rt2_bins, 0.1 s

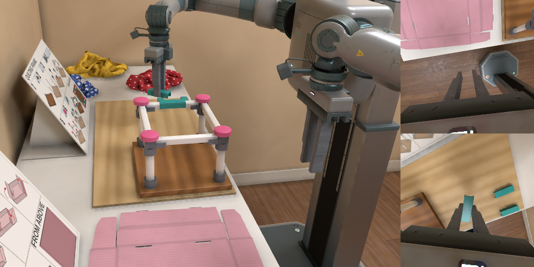R 540 -231 129, 0 0 -100, -53 -85 0, 26. L 313 449 221, 0 0 -100, -2 -100 0, 31. Base. Camera 714 1100 640, -21 -87 -45, -97 22 4

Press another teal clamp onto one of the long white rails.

0 132 145 140 126 128 114 255 128 128 128 128 128 128 194 128 128 128
